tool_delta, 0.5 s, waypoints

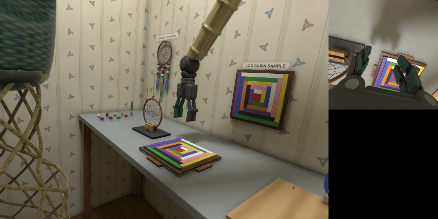R 106 172 793, 0 100 -2, 64 -1 -77, 70. Camera 289, 1 18 98, 100 -8 0

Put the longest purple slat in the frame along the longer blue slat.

R509499505502501500500
